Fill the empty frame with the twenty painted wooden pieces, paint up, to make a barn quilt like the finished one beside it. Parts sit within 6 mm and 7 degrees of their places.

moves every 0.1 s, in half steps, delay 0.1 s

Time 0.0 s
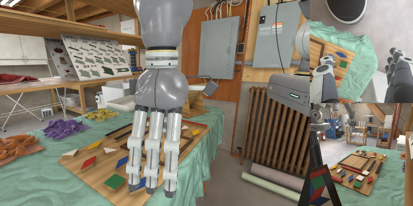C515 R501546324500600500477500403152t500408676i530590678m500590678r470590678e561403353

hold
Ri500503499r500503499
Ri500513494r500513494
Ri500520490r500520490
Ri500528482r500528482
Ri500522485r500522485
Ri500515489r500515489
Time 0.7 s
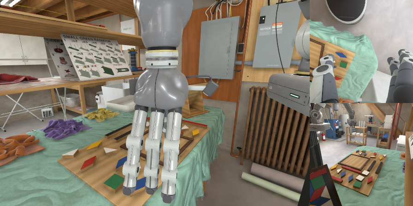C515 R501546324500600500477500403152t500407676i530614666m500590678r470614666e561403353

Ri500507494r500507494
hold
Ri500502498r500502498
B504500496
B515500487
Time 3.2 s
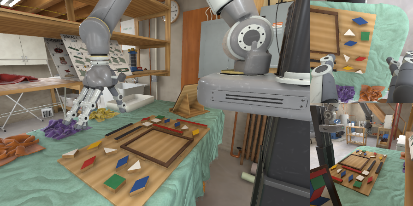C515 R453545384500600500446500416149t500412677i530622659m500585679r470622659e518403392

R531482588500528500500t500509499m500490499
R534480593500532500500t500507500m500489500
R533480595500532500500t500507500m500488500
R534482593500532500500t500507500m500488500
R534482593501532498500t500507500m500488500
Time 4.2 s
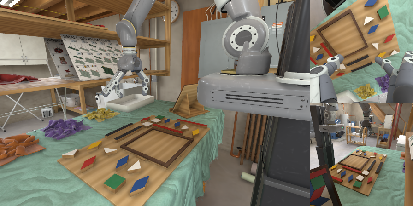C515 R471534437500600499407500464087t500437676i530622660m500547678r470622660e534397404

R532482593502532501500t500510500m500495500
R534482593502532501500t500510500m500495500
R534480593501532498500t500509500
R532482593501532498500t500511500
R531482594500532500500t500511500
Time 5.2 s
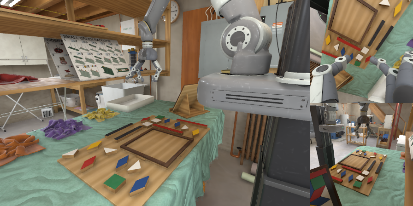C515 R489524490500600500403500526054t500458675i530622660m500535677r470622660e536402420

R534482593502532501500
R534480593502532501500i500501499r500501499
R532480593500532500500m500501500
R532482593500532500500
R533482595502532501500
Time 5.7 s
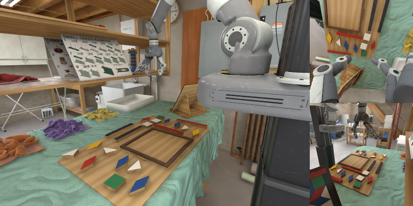C515 R497519513500600499414500552056t500459675i530625657m500538678r470625657e535408430

R534482593502532501500
R534482593500532500500
R532482593500532500500
R530482592503530499500
R527484578503526499500
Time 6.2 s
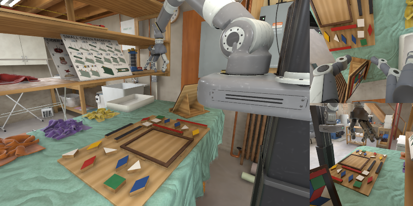C515 R507513542500600499437501577056t500459675i530625657m500538678r470625657e534425449

R522488563502520501500
R515492543502514501500
R509494525502508501500
R503496510502504501500
hold
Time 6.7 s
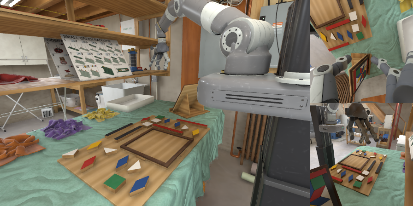C515 R511511553500600500447500585056t500459675i530625657m500538678r470625657e536434457

hold
R502516494500498500500t500504500m500495500
R503536488
R504558480502496501500t500504500m500496500
R506574474502496501500t500505499i500498502m500492498r500498502
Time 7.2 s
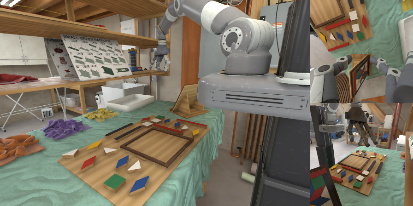C515 R512519550500600500446500584049t500462676i530625657m500534678r470625657e536432455

R508578471502496501500t500502500i500499500m500499500r500499500
R508580471502496501500t500504500i500498501m500493499r500498502
R507580473502494501500t500500501i500500499m500503501r500500499
R507578473i500505496r500504496
R508578471502496501500i500505496r500504496
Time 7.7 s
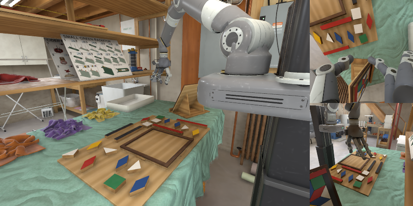C515 R514539543499600501442498582042t500465676i530619662m500530678r470621660e535430454

R508580471501494503500i500505496
R507580473i500503497
R509580473502496501500r500505496
R507580473502494501500e491518507
R507578473502494501500i500503497r500503497
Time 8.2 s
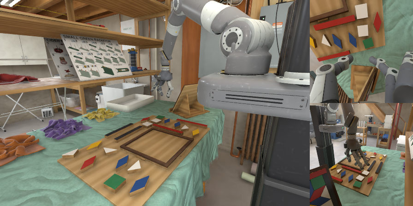C515 R516562536498600502439497579046t500464676i530622659m500533678r470623658e535433456

R508578471502496501500i500504496
R509580473502496501500
R509586471502496501500
R507590473502496501500
R507582477502496501500i500503497
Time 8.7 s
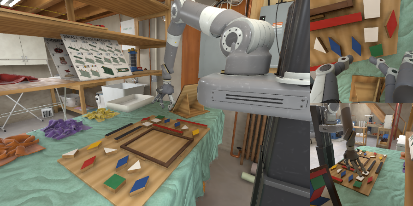C515 R518585528497600503435496576046t500464676i530622659m500533678r470625657e533441460

R506566481
R503544486501498503500
R501528492
R501516496500498500500
R500510500
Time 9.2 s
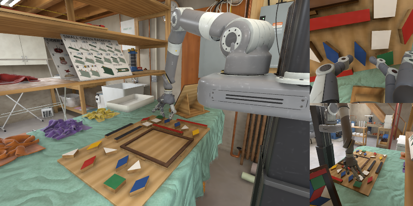C515 R519599524496600504434495575046t500464676i530621660m500533678r470625657e534450464

R500508500i500503497
hold
R500502500
R500502500i500503497
hold
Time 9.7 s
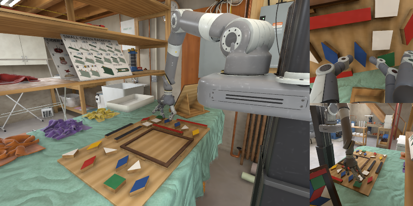C515 R519601524496600504433495574046t500464676i530620661m500533678r470625657e534451465

hold
Ri500503497
hold
R500502500i500503497
R502516501i500507494
R503528499t500505500m500496500
R502528501m500495500
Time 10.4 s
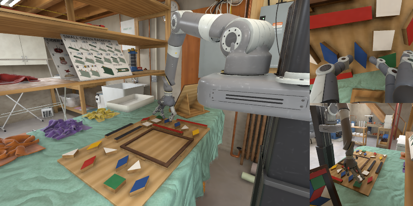C515 R519603524497600504433495574046t500464676i530620661m500533678r470625657e534453465

R500520500t500505500i500503497m500495500
R500510500t500505500m500495500
R500504500t500502499i500499500m500497499r500498502
Ri500496503r500495504
Ri500494505r500493506
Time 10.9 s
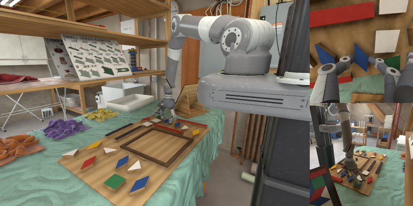C515 R519607524496600504433495574038t500468676i530623658m500530678r470624657e534456467

Ri500496504r500494505
Ri500496504r500496504
hold
hold
R500478500i500501499r500501499
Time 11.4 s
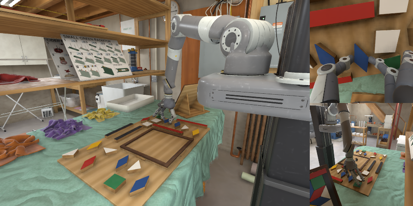C515 R519607524496600504433495574038t500468676i530618663m500530678r470618663e534456467

R499456497
R492446482500492500500
R485448462500484500500i500499500r500499500
R478462442500476500500
R474478425500468500500i500497502r500497502
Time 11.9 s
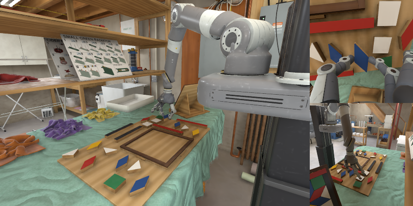C515 R516595516496600504425494566038t500468676i530617663m500530678r470617663e534443461

R470490419498464499500
R468496418498464499500
R468500418500466500500
R470500419500466500500
R469500416498464499500
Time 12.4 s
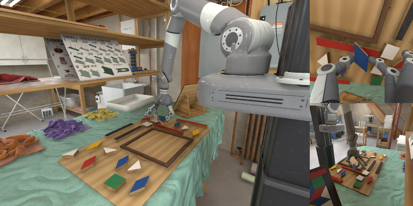C515 R509593495495600503409494540038t500468676i530616664m500530678r470615664e532436456

R470500419498466499500
R468500418498466499500
R470500419498466499500
R468502418500466500500
R469504421500466500500
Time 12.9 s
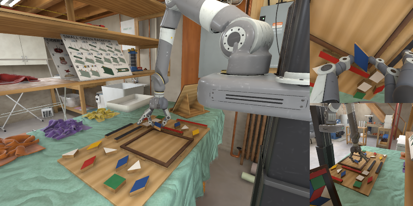C515 R500594472495600500400495507038t500468676i530615664m500530678r470615664e526431449

R475506429498470499500
R479508444498476499500
R486508464500484500500
R492508477500492500500
R497510490
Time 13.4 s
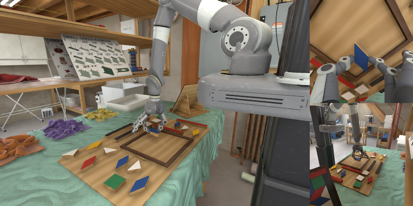C515 R494595457495600499401495484038t500468676i530615664m500530678r470615664e518431443

R501512498499498502500
R499510502
R500506500
hold
hold
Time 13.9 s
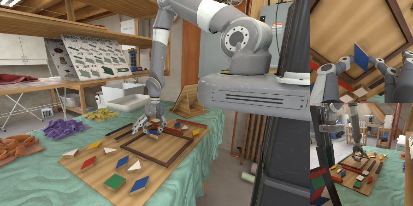C515 R494598456494600499402494483038t500468676i530615664m500530678r470615664e517433444

hold
R500504500
R500510500501502498500
R500520500
R500526500
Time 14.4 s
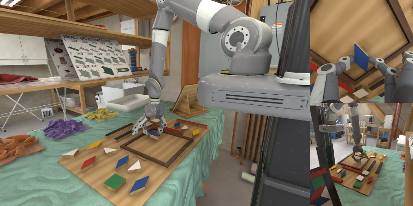C515 R494599456495600499401495484038t500468676i530615664m500530678r470615664e516434444

R502524501
R501516503
R500508500
hold
hold
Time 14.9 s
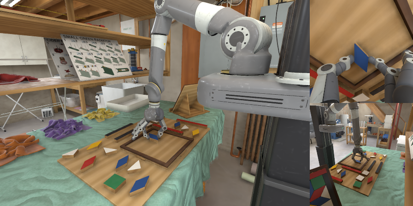C515 R494604456495600499401495484038t500468676i530615664m500530678r470615664e514438446

hold
R500502500t500501500m500498500
Rt500501500m500499500
R500498500t500498500m500502500
R500492500t500498500
R501478498
R498462499i500501499r500501499
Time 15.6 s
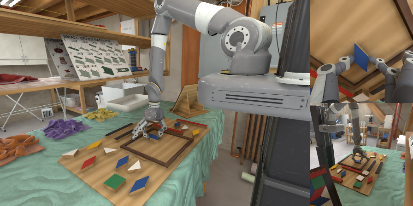C515 R494603456495600499401495484042t500466676i530615664m500531678r470615664e514436445

R481462494500502500500t500498500i500505496m500502500r500505496
R457470489500504500500i500507495r500507494
R429482482500506500500i500507495r500507494
R411490479500508500500i500504496r500505496
R404496476500508500500i500502498r500503498
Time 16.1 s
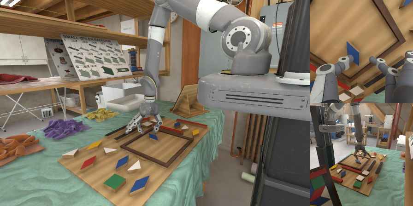C515 R485595454495600500401495487045t500465676i530623659m500533678r470621660e512432438

R404498476500508500500r500502499
R404500476500508500500i500505496e449520451
R404500476500508500500e449522449
R404500476500508500500i500503497
R403500478501508503500
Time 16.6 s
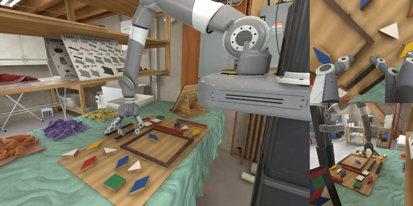C515 R458595447495600500400495495046t500465676i530624658m500533678r470625657e497437425

R404500476501508503500
R406500477500508500500
R404502476500508500500
R406506475501508503500
R419510480501508503500
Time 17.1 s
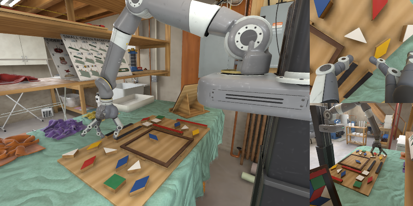C515 R431595441496600500400496503046t500464676i530625657m500533678r470625657e486447413

R435512485
R457516489499502502500
R476518495
R490514498502502501500
R497510501
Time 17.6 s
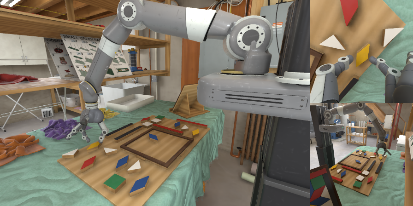C515 R415599437495600500400495507046t500464676i530625657m500533678r470625657e480458409

R500506500
R502502501499500502500
hold
hold
R500516500
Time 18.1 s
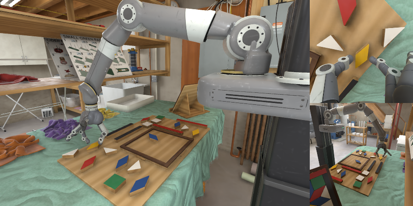C515 R415600437495600501400495508046t500464676i530625657m500533678r470625657e480459408

R499530502500502500500t500504500m500496500
R499530502t500505500m500495500
R499520502m500495500
R502510501t500505500m500495500
R500502500t500501499i500499501m500497499
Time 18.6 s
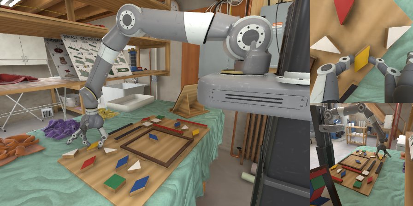C515 R415607437495600501401495509039t500468676i530625657m500530678r470625657e479464409

Ri500496504m500497499r500498502
Ri500494505r500497503
Rr500496503
Rt500502500i500497502r500497503
Ri500497502r500498502
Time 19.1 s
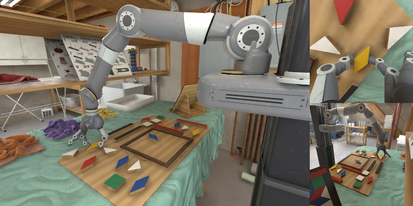C515 R415607437495600501401495509039t500468675i530619662m500530678r470621661e479464409

Ri500497502r500496503
Rr500498501
hold
R500488500
R500466500
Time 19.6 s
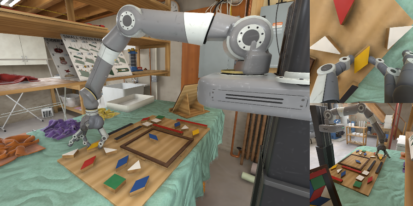C515 R415606437495600501401495509039t500468676i530616664m500530678r470613666e479464409

R508452501500504500500
R523450503500512500500
R541460506500522500500
R557474508499530497500
R568486508499534497500
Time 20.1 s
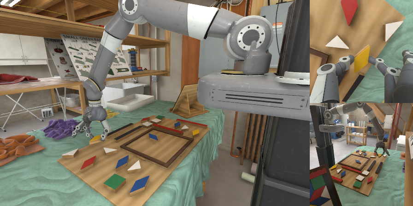C515 R421595438494600501402494521039t500468676i530616664m500530678r470613667e482452408

R567494510500536500500
R568498508500536500500
R568500508501536498500
R569500511501536498500
R567500510498534499500
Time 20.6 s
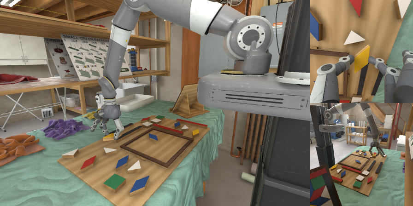C515 R440594441495600503416494554039t500468676i530616664m500530678r470613667e486442407

R568500508498536499500
R570500509501536498500
R568500508501534498500
R567500510500534500500
R569500511500536500500
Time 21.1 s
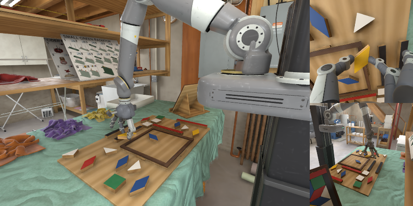C515 R461594443497600505441494581039t500468676i530616664m500530678r470613667e491435411

R569500511499536497500
R568502508499536497500
R567502510500536500500
R562504508500532500500
R553506506500526500500
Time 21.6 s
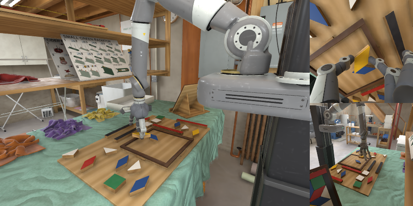C515 R480594446499600505472495596039t500468676i530616664m500530678r470613667e497431417

R537508504501520498500
R523508503501512498500
R513510501500506500500
R506510500
R502510501
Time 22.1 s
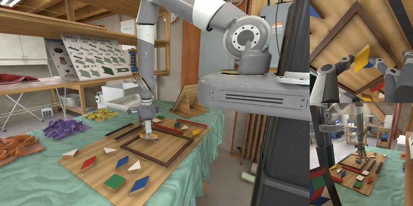C515 R486597447499600505483495598039t500468676i530616664m500530678r470613667e499432422

R498508499
R498504499
hold
hold
R500502500
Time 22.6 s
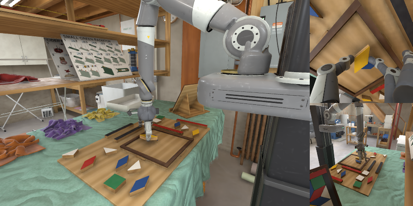C515 R486598447499600505483495598039t500468676i530616664m500530678r470613667e498433422

R498506499
R498518499
R500528500
R502526501
R499516502
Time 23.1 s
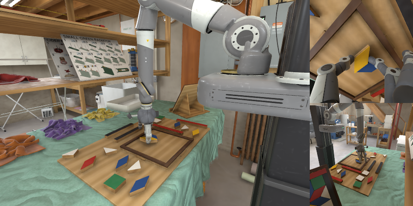C515 R486603447500600505483495598039t500468676i530616664m500530678r470613667e497436424

R501508503
hold
hold
hold
Rt500501500m500499500r500503498
Rt500499500m500499500r500501500
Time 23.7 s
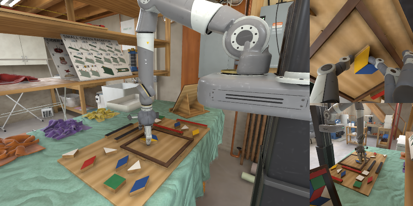C515 R486604447499600505483495598039t500468676i530616664m500530678r470613667e497438426

Rt500498500m500502500
R500494500t500498500m500502500
R500476500
R500462504t500498500i500502499m500503500r500501499
R500464522500498500500i500505496m500502500r500507495
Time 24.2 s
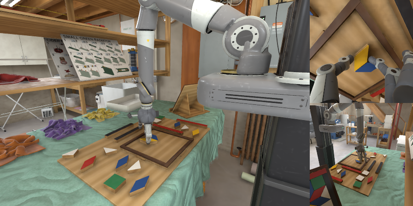C515 R486599447499600506483494598043t500466676i530616663m500532678r470613666e498434424

R496474548500494500500i500506495r500509493
R493484577498492499500i500506495r500509493e504504510
R492490600498490499500r500505495
R492496607500490500500i500503498r500503497
R493498607500490500500r500503497
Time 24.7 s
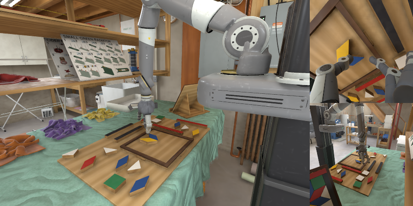C515 R484595466499600505476495597046t500464676i530624658m500533678r470622660e500434426

R493500607502488501500
R493500609502488501500
R492500607500490500500r500505496
R492500607500490500500
R492500607502490501500r500503497
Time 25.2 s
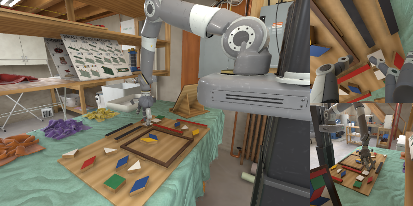C515 R482595496499600504466496594046t500464676i530625657m500533678r470623658e503444439

R492500607501490503500
R492502607501490503500
R492504605502490501500
R492510589502490501500
R492514572502492501500
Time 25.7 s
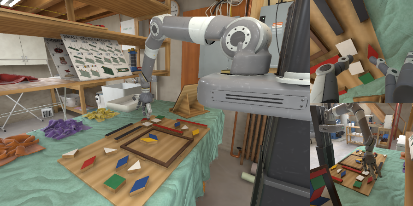C515 R480596526499600504457496590046t500464676i530625657m500533678r470625656e508460452

R495514550
R497514529501498503500
R497514512503498503500
R499512502
hold
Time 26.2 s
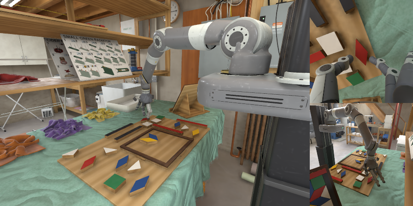C515 R479600535497600504453495588046t500464676i530625657m500533678r470625656e511473458

R501502498500500500500
R500500500
hold
R500502500
R500514500500502500500
R500528500500504500500t500504500m500495500
R500528500t500505500
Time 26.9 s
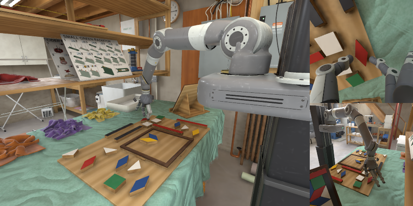C515 R479602535497600505454495589046t500464676i530625657m500533678r470625656e511475458

R499520502t500505500m500495500
R500510500t500505500m500495500
Rt500502500m500496499r500498502
Ri500497502r500495504
Rt500501499i500496503r500493506
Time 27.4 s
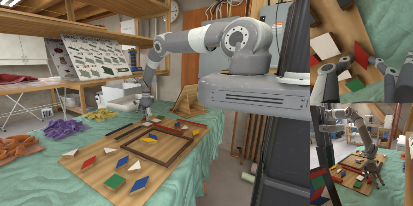C515 R479606535498600505455495589038t500468676i530625657m500530679r470625657e511479459

Ri500497503r500494505
Ri500495504r500495504
hold
hold
R500478500i500497502
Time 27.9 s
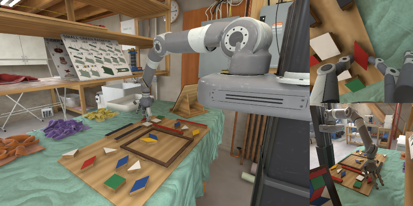C515 R479607535498600505455495589038t500467676i530618662m500529678r470617663e511479459

R501456496
R506448479500498500500
R515454458500492500500
R522466434500488500500
R530480415498486499500
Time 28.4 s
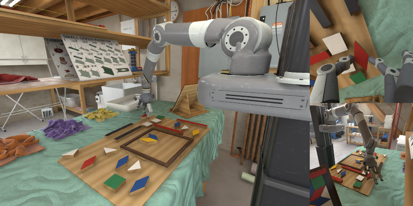C515 R480597531497600505452494588038t500467676i530615664m500529678r470616664e511465456

R533490408499484497500
R533496408499482497500
R532500405498482499500
R533500408498484499500
R533500408498484499500
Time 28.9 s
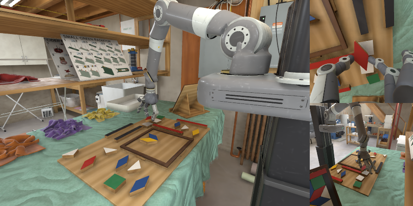C515 R489594506496600505439494579038t500467676i530615664m500529678r470616664e513444449

R531502407498484499500
R533502408498484499500
R533500408498484499500
R533500408498482499500
R532502409498482499500
